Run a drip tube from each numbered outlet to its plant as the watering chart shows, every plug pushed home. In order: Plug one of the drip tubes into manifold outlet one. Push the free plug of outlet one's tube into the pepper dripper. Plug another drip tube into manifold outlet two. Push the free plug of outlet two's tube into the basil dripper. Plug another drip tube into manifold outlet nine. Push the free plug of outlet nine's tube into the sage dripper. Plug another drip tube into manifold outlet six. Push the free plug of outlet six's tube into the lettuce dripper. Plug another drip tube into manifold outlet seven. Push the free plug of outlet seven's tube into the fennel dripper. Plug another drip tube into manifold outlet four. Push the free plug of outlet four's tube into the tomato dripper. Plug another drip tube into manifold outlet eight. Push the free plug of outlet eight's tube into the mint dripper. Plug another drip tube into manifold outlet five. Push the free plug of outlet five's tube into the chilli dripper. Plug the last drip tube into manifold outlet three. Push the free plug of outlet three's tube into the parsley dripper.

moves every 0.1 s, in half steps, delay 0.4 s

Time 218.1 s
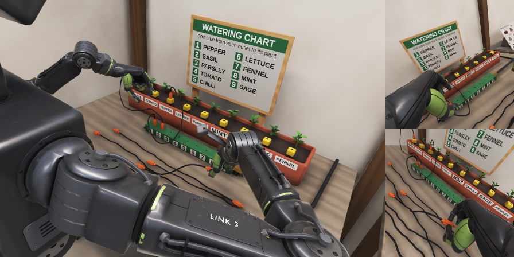C534 R524637400465594500523509597002t518534606i519556609m506545565r490543558l478541552e548587302 L468605452545589492426532441022t515479624i515427625m506457574r490460566l479461560e365615443

R434452556506474526500 L526498484508530477500
R445458547504480522500 L526496484508530477500
R458466536503484518500 L526496484508530477500
R476480520502490512500 L528496483510530477500
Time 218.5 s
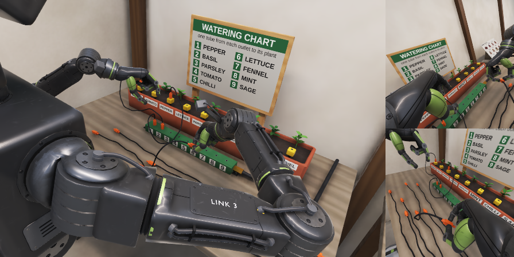C534 R508625413447585495501507600002t518534606i519557609m507545564r490543557l478542551e548590319 L474604449556582487421548462022t515479624i515427625m506457574r490460566l479461560e364618441

R488492507 L528496483511530479500
L525498477509528479500
L523498470506524483500
L518502459505516490500
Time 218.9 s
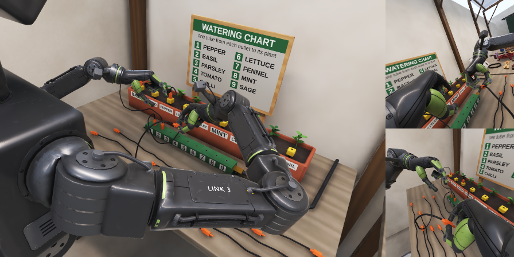C534 R497617423435575489486503599002t518534606i519557609m507545563r490543556l478542551e546592331 L481604445565573478424563483022t515479624i515427625m506457574r490460566l479461560e367621440

R499498498 L513506450504508494500
L509508447
L507506452
L504504466
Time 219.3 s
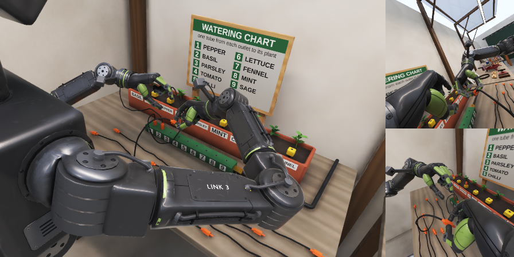C534 R496617423435575489485502599002t518534606i519557609m507545563r490543556l478542551e546592331 L487603440569565469432573501022t515479624i515427625m506457574r490460566l479461560e374625437

L504504481
L501500491
hold
L497498499
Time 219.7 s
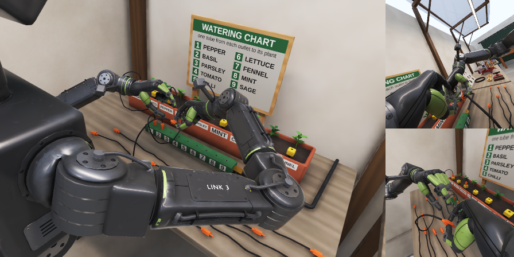C534 R496617423435575489485502599002t518534606i519557609m507545563r490543556l478542551e546592331 L489605429570564468433574503022t515479624i515427625m506457574r490460566l479461560e375627435

hold
hold
L503508492494494496500t500495500i500505500
L509518484489488494500
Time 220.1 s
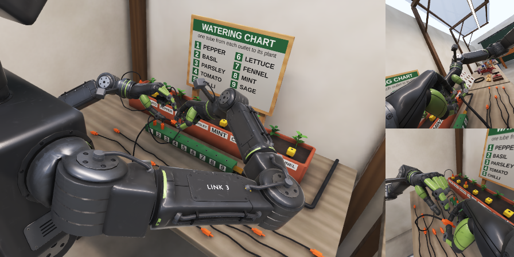C534 R496617423435575489485502599002t518534606i519557609m507545563r490543556l478542551e546592331 L489606428570564468433574503022t515479624i515427625m506457574r490460566l479461560e375628435

L512524480486482491500
L512524482484478487500t500496500i500505500
L511518489485480489500t500501500i500501500
L507508495488484492500t500495499i500506499m500500499l500500499
L504504499493492494500t500498500i500502500m500499500l500499500
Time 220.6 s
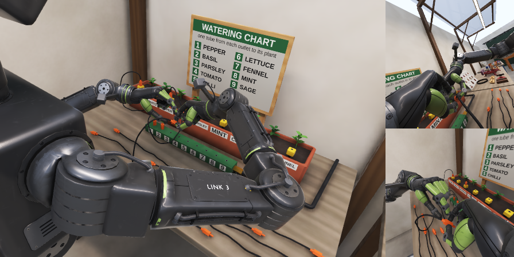C534 R496617423435575489485502599002t518534606i519557609m507545563r490543556l478542551e546592331 L491609426575559470437577493015t515475624i515431625m506457574r490460566l479461560e374633430

Lt500493499i500507499m500500499r500500499l500500499
Lt501488497i502513496m500500497r500500497l500500498
Lt500498499i500503499m500500501r499500500l500501500
Lt500504501i499495501r500500501l500500501
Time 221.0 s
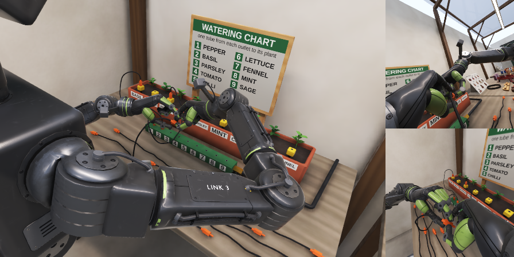C534 R496617423435575489485502599002t518534606i519557609m507545563r490543556l478542551e546592331 L494612424582551474444580479010t515472624i516436625m506457574r490460566l479461559e374639422

Lt499506502i498492502m500500502
Lt500500501i499495501
Lt500496500
Lt500494500
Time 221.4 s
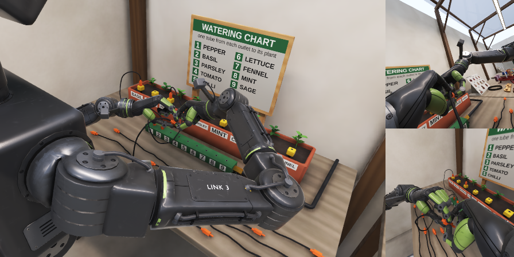C534 R496617423435575489485502599002t518534606i519557609m507545563r490543556l478542551e546592331 L494612424582551474444580479005t515468623i516440624m506457574r490460565l478461559e374639422

Lt500495500
Rt501507496m500500499 Lt500496500
Lt500497499i500504499
Lt501490496i502511497m500500497r500499498l501500498
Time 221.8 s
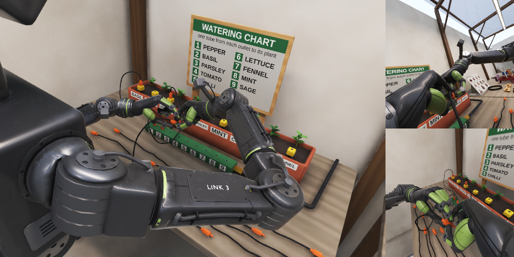C534 R496617423435575489485502599002t518534606i519557609m507545563r490543556l478542551e546592331 L494612424582551474444580479006t515467624i515435625m506456574r490460566l478461559e374639422

Lt502483493i503518494r500500497
Lt502483493m500500497l501500497
Lt501483494i502514495m500500497r500500497l501500497
Lm500500497r500500497
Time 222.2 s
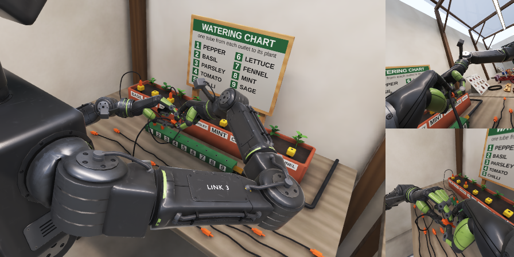C534 R497616423435575489485502599002t519534606i519556609m507545562r490543556l478542551e546592331 L494612424582551474444580479002t515465624i516439624m506457574r490460565l479461559e374639422

Lm500500497l500500498
Lt502483494m500500497r500500497l500500498
Lm500500497l500500498
hold
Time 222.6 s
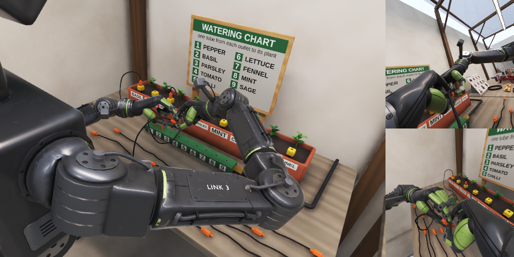C534 R497616423435575489485502599002t519534606i519556609m507545562r490543556l478542551e546592331 L494612424582551474444580479000t515463623i516441624m507456570r490460562l479461556e374639422

Lm500500497r499499498l500499498
hold
hold
Lm500499498r500499499l500499499
hold
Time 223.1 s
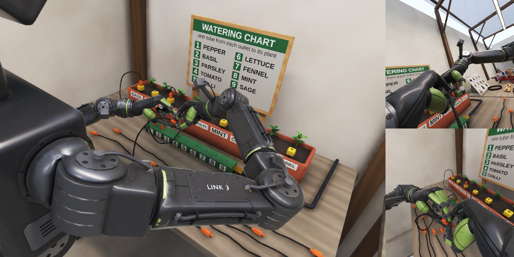C534 R497616423435575489485502599002t519534606i519556609m507545562r490543556l478542551e546592331 L494612424582551474444580479000t515463624i516441624m507456566r490460559l479461553e374639422

hold
Lr500499499l500499499
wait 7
Rt500504498i500495497
Rt500500501i500499500
Rt500498500i500502500
Rt500495501i500504500
Rt499489499i499513499m500499503r500499502l500499501
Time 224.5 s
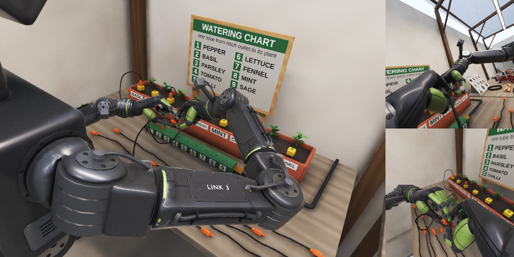C534 R497616423435575489485502599002t519534606i519557609m507545562r490543556l478542551e546592331 L494612424582551474444580479000t515463624i516441624m507455563r490458556l478458551e374639422

Rt497482500i498522498m500499507r500499504l500500503
Rt498489501i498517499m500498507l500499504
Rt499495500i499507499m500499507r500497504
Ri499499500m500500505r500499505l501498504
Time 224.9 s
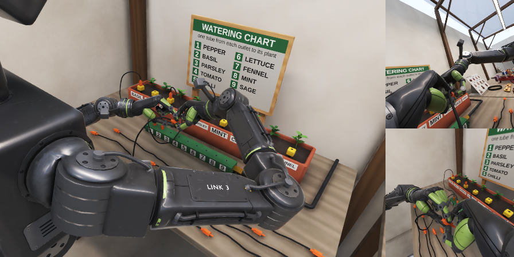C534 R496617423435575488485502599010t519529607i519562609m507545563r490542557l478542551e546592331 L494612425582551474444580479000t515463623i516440624m507455563r490458556l478458551e374639422

Rm500501504r500499505
Rl501499503
R500498500r500500502
R504502500l500500502e501496502
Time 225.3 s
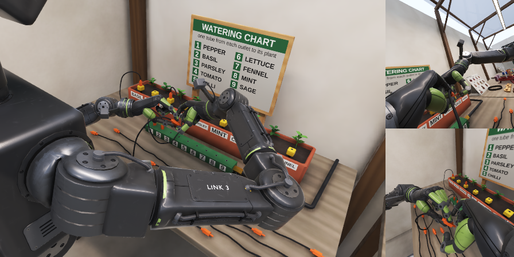C534 R496617423435575489485502599027t517518607i517577607m507543572r490540562l478540556e546592331 L494612425582551474444580479000t515463623i516440624m507455563r490458556l478458551e374639422

R513508499e500500500
R528504500e501498497
R542496499
R557490486499502498500 L499498498501498502500
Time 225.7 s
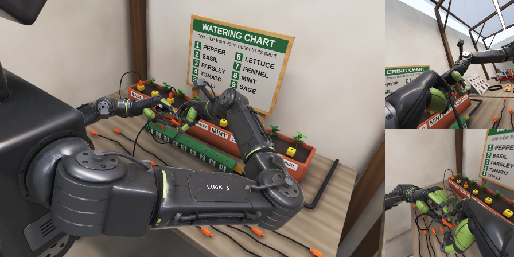C534 R497617423435575489485502599027t517518606i516576607m507544574r490540566l479539559e546592331 L494612424582551474444580479000t515463623i516440624m507455563r490458556l478458551e374639422

R567488469500504496500 L503498497499498503500
R577490451500506494500 L517502493497498508500
R581498438498506494500 L536506493496496517500
R583504431497506493500 L555510492492494524500
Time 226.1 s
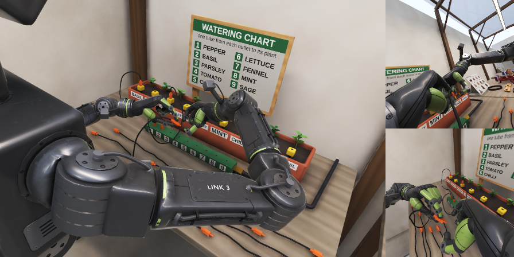C534 R506617422435575489486503599027t517518606i516576607m507544574r490540566l478539560e546591329 L494612425582551474444580479000t515463623i516440624m507455563r490458556l478458551e374639421

R582506429499508492500e506486438 L571512489490492530500
R582504429499508492500e503482437 L579514488490492534500e596480510
R580506430497506493500e500484444 L579516488490492536500e590460532
R579506433497506493500 L576518492490490536500i503516495r500499500e586446539
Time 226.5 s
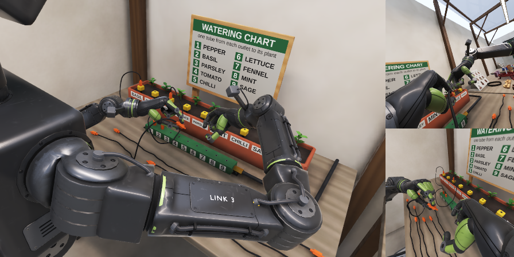C534 R524617410438578491491504599027t517518606i516576607m507544574r490540566l478539560e548590316 L501614423576559474436572474000t515463623i516440624m507455563r490458556l478458551e385641419

R579504433497508493500 L574518497489490537500e584434540
R579502433499508492500 L573518510489490537500e580424540
R577504433499506492500 L568520525490490536500t502482493i502517493e579424527
R567502442497506493500 L563524540490490536500e579426510
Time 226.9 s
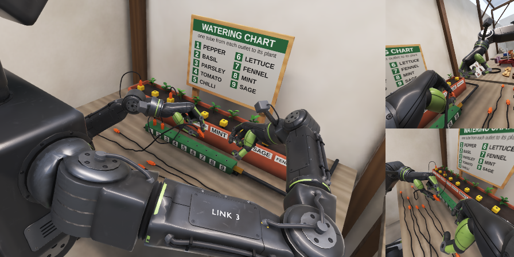C534 R543619395442581494497506600027t517518606i516576607m507544574r490540566l478539560e548586303 L519619421560575473421550464000t515463623i516440624m507455563r490458556l478458551e405634423

R551500454498504494500 L559526548490492534500e579416506
R530498471499502496500 L552526546491492531500e572408504
R508500488 L543530543491492527500e565412496
R499498498 L528536534495494519500e551434489
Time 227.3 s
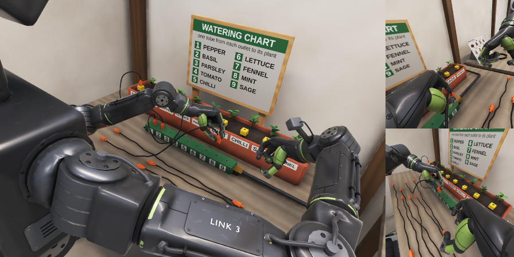C534 R560620380446584496503507600027t517518606i516576607m507544574r490540566l478539560e547584295 L534625426540586469414524454000t515463623i516441625m507455562r490457556l478458551e422618429

L514542518497496510500e530466488
L503548507e514490492
L497550503e506504493
L496548501e506504493
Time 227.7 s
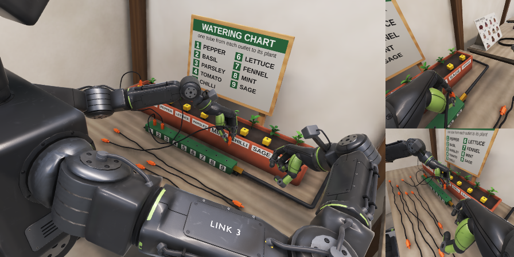C534 R564621377447585496504507600027t517518606i516576607m507544574r490540566l478539560e547583294 L544632434523591464414502449000t515463624i516441624m507455562r490457556l478458551e436600428

L496542501e506502493
L498528501e508498493
L496516500e507498495
L496506500e505496496
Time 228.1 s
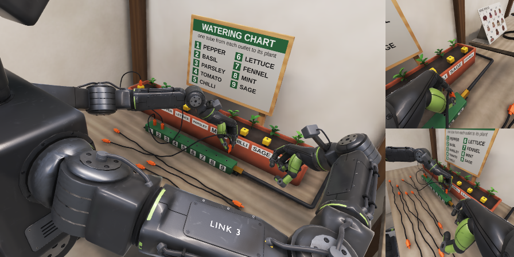C534 R564620377447585496504507600027t517518606i516576607m507544574r490540566l478539560e547583294 L544644435522591464414501449000t515463624i516441624m507455562r490457556l478458551e437600427

L496500500e505498496
hold
hold
hold
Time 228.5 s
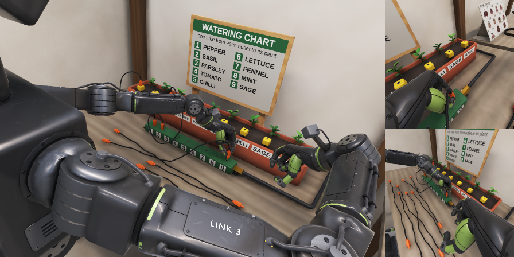C534 R564620377447585496504507600027t517518606i516576607m507544574r490540566l478539560e547583294 L544649436522591464414501449000t515463624i516441624m507455562r490457556l478458551e437600427

hold
hold
R496496500 L495496498
L493496498
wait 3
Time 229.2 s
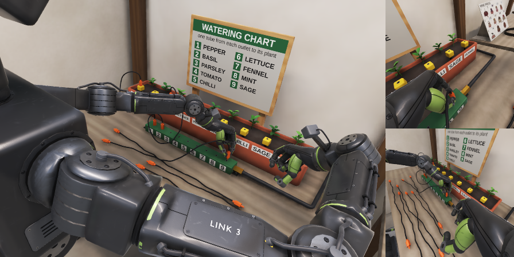C534 R564620377447585496504507600027t517518606i516576607m507544574r490540566l478539560e547583294 L544648435522591464414501449000t515463624i516441624m507455562r490457556l478458551e437600427

L497498497504500500500
L496502495506500500500
L495504498506500500500e501494502
L495508498504500500500e503492501
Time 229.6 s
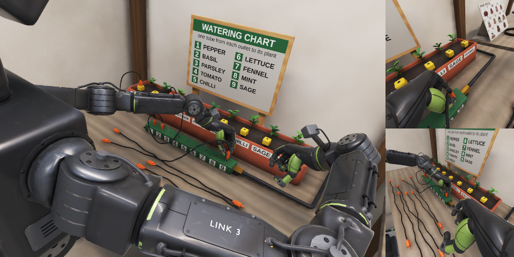C534 R564620377447585496504507600027t517518606i516576607m507544574r490540566l478539560e547583294 L544649436522591464414501449000t515463624i516441624m507455562r490457556l478458551e437600428

L496508500e506492498
L495508498e505496496
L496506500e505496496
L496506500500500500500e505498496
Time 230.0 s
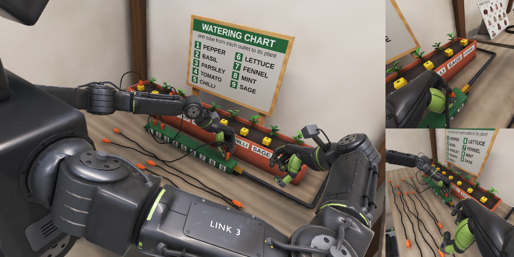C534 R564620377447585496504507600027t517518606i516576607m507544574r490540566l478539560e547583294 L544650435522592468414503449000t515463623i516441624m507455562r490457556l478458551e436599428

Le505498496
hold
hold
hold
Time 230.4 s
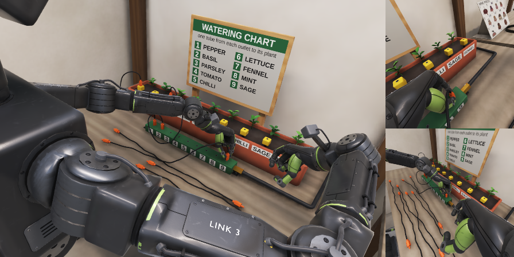C534 R564620377447585496504507600027t517518606i516576607m507544574r490540566l478539560e547583294 L544651435523592468414504449000t516463624i516441624m507455562r490457556l478458551e437598429

L495510498t502478491i504520492
L493516498t503474488i505524489
L492520497t503473488i504525489
L492526497i503525488
L492528497
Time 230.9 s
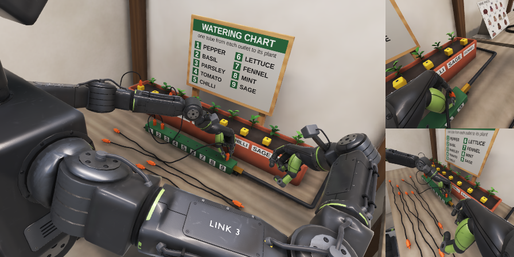C534 R564620377447585496504507600027t517518606i516576607m507544574r490540566l478539560e547583294 L544651435523592468414504449000t516463624i516441624m507455562r490457556l478458551e437598429

L492528497
L492516497
L493510498
L496504500
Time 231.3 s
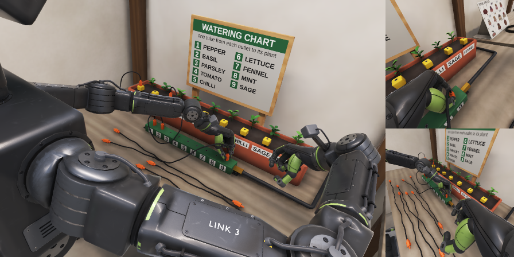C534 R564620377447585496504507600027t517518606i516576607m507544574r490540566l478539560e547583294 L544653435523592468414504449000t516462623i516440624m507455562r490457556l478458551e437599428

L496498500
L496498500
L496498500
R496496500
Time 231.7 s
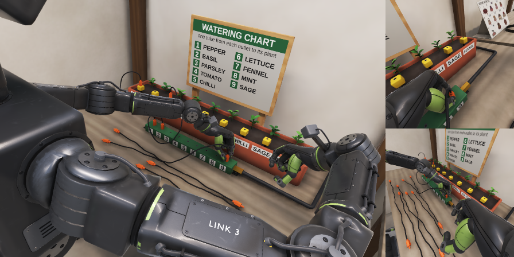C534 R564620377447585496504507600027t517518606i516576607m507544574r490540566l478539560e547583294 L544653435523592468414504449000t516462623i516440624m507455562r490457556l478458551e437599428

hold
Lt503475489i505524489
L496496500t502477490i504522490
L496494500t502478491i504521491
Lt502480492i504520492
L497492497i501519492
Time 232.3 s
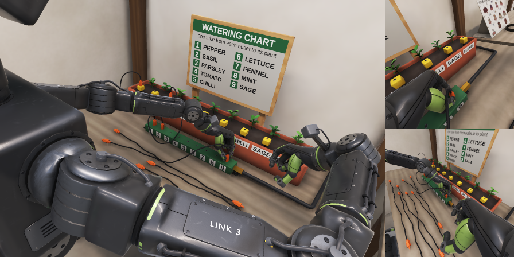C534 R564620377447585496504507600027t517518606i516576607m507544574r490540566l478539560e547583294 L544653435522592468414503449000t516462623i516440624m507455562r490457556l478458551e437599428

Lt502481493
Li500518493
hold
Lt502481493
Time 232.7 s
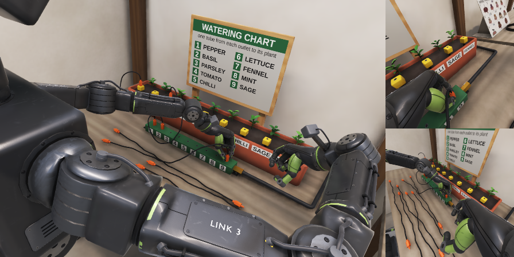C534 R564620377447585496504507600027t517518606i516576607m507544574r490540566l478539560e547583294 L544653435522592468414503449000t516462624i519440625m507455562r490457556l478458551e437598428

hold
hold
hold
L496494501
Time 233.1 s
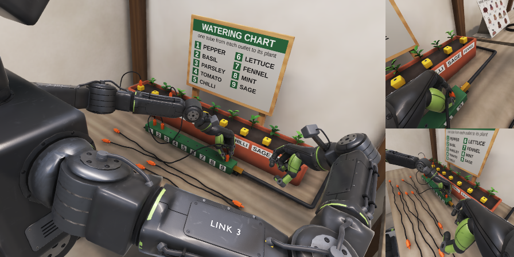C534 R564620377447585496504507600027t517518606i516576607m507544574r490540566l478539560e547583294 L544652435522592468414503449000t514462624i516440625m507455562r490457556l478458551e437598429

hold
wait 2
L496494500t502490496i502511496m500500502r500501502l500501501
Lt501505499i500498499m500501507r500502506l501502505
Lt501516500i499489500r500502505l500501506
